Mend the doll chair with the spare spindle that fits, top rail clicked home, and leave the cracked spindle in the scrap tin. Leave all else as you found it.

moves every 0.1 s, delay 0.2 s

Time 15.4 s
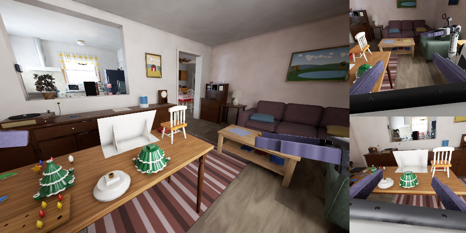C516 R564538327425512566566522571128e613604270 L455520282577522560563488424128e381573217 E476516

hold
E509502
E532506
E565512
E597517
E622522
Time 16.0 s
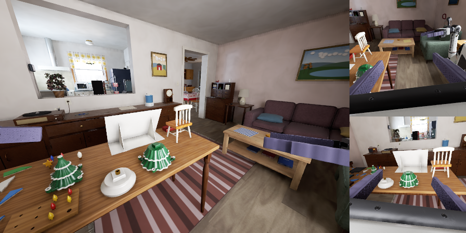C517 R576537320434512574574522563128e617603257 L462520288583522551554488417128e380572232 E483517

E633524
E631524
E615520
E586515
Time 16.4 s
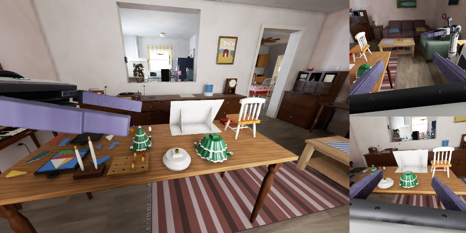C523 R613535270482512598596522515128e616601194 L499518302598522500502488401128e400570297 E515523

E550509
hold
hold
hold
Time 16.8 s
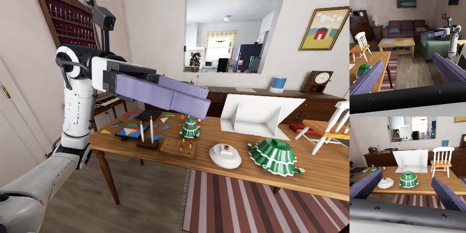C526 R620534237511512599597522486128e601600164 L521517301593522471473488404128e425569325 E531526

hold
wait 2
L493508510500496501460
L484518521501492502460
L477526529501488502460
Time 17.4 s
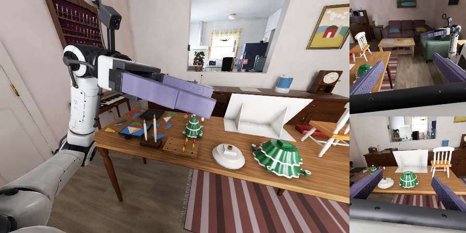C526 R620534236512512599596522485128e600600163 L521517301593522471473487404128e424570324 E532526

L473530535501486502460e473525473
L471532537501485503460e481528473
L471533538501485504460e487528474
L471533538501485504460e492527474
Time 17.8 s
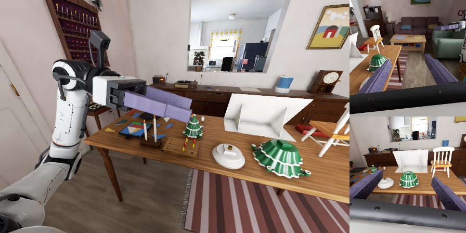C526 R620534236512512599596522486128e600600163 L510528315596525489492488401088e413581313 E532526

L470533538501485504463
L470533538501484504500
L470533538501484504500
L469533538501485504500
